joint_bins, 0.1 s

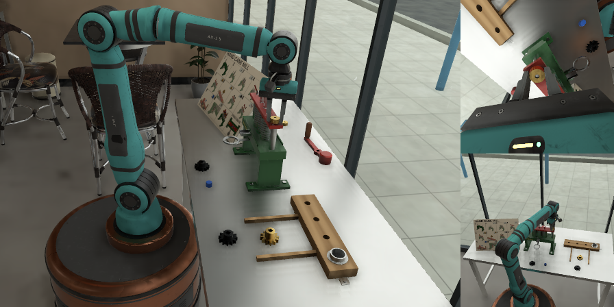R joints 20 -11 107 0 84 -89, 512 -160 262, 1 0 -100, -94 35 0, 29. Base. Camera 156 -1301 810, 16 85 -50, 99 -16 5

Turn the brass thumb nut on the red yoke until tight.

128 129 127 128 130 168 42 128 128 128
